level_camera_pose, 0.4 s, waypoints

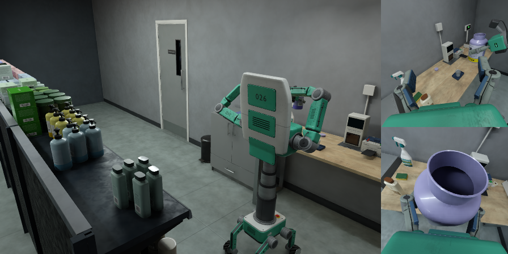R 941 644 2384, 68 50 54, 62 0 -78, 84. L 719 550 2571, 99 14 -10, -9 -7 -99, 116. Base. Camera 1109, 0 34 94, 100 1 0
R735661846568550554562500422084 L680637893599514490491493401116 B500500500

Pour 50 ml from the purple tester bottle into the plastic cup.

R746670839568550554562500422074
